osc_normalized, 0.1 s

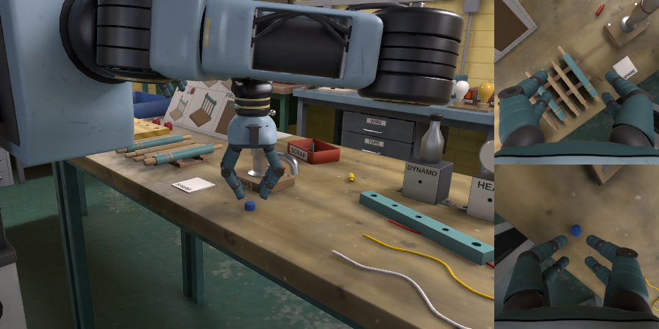R 319 -145 910, 0 0 -100, 77 -64 0, 26, tips 19 -21 131, 19 21 131, -19 21 131, -19 -20 131. L 403 209 1049, 32 -25 -91, -62 -79 0, 81, tips 18 48 131, 19 -48 131, -19 -48 131, -19 48 131. Base. Camera -170 -652 1174, 65 69 -30, 73 -68 1

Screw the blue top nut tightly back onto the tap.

[0.000, 0.000, 0.000, 0.000, 0.000, 0.000, 0.55, 0.000, 0.000, 0.000, 0.000, 0.000, 0.000, 0.000, 0.000, 0.000, 0.000, 0.000, 0.000, 0.000, 0.000, 0.000, 0.000, 0.000, 0.000, -0.45, 0.000, 0.000, 0.000, 0.000, 0.000, 0.000, 0.000, 0.000, 0.000, 0.000, 0.000, 0.000, 0.000, 0.000, 0.000]
